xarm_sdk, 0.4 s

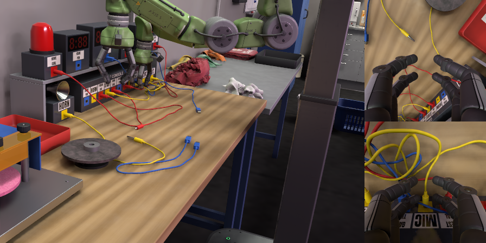R 596 -78 43, 5 0 -100, -3 100 0, 24, tips 18 -20 147, 18 20 147, -18 21 146, -18 -17 145. L 437 400 180, 1 0 -100, 87 50 0, 27, tips 19 22 147, 18 -21 146, -18 -21 146, -18 21 146. Base. Camera -148 1423 461, 32 -89 -32, -93 -37 9
right.set_servo_cartesian([595.5, -77.9, 43.5, 179.9, 3.0, -178.3])
right.set_gripper_position(164)
right.move_thumb(18.2, -19.9, 146.6)
right.move_index(18.4, 20.4, 146.7)
right.move_middle(-18.4, 20.9, 146.5)
right.move_ring(-18.4, -17.3, 145.4)
left.set_servo_cartesian([437.4, 399.6, 180.1, 179.7, 0.2, 119.9])
left.set_gripper_position(182)
left.move_thumb(18.8, 21.7, 146.6)
left.move_index(18.4, -21.3, 146.5)
left.move_middle(-18.4, -21.2, 146.3)
left.move_ring(-18.4, 21.3, 146.4)
base.move(0.0, 0.0, 0.0)

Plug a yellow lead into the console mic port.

right.set_servo_cartesian([597.3, -78.9, 43.7, 179.9, 2.9, -178.4])
right.set_gripper_position(155)
right.move_thumb(18.1, -20.3, 146.8)
right.move_index(18.4, 19.4, 146.7)
right.move_middle(-18.4, 22.4, 146.9)
right.move_ring(-18.4, -27.2, 147.5)
left.set_servo_cartesian([438.0, 399.3, 179.9, 179.8, 0.1, 119.9])
left.set_gripper_position(184)
left.move_thumb(18.8, 21.8, 146.3)
left.move_index(18.4, -22.0, 146.8)
left.move_middle(-18.4, -21.4, 146.4)
left.move_ring(-18.4, 21.5, 146.4)
base.move(0.2, 0.0, 0.0)
